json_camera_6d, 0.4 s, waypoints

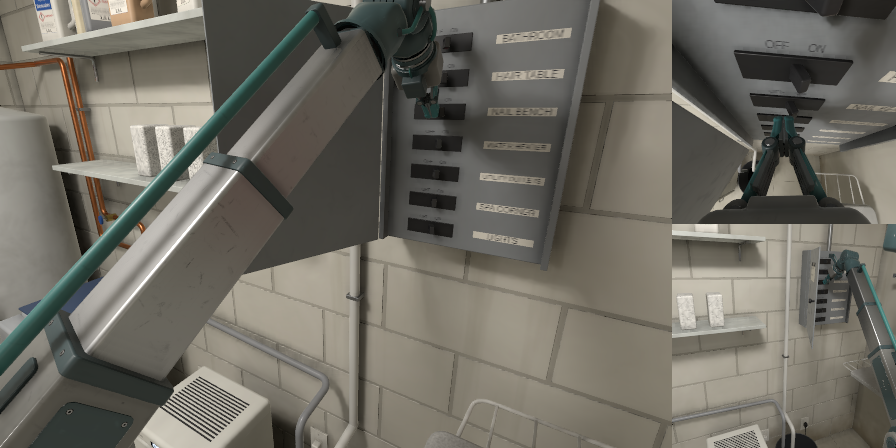R 178 -216 667, 42 34 84, 88 5 -47, 0. Camera 1413, -1 -95 -31
{"arm": {"position": [0.178, -0.216, 0.667], "rotation": [0.200, -0.939, 0.279, 0.883, 0.050, -0.466], "gripper": 0.000}}

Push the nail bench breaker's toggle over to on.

{"arm": {"position": [0.142, -0.213, 0.589], "rotation": [0.190, -0.942, 0.278, 0.887, 0.042, -0.461], "gripper": 0.041}}
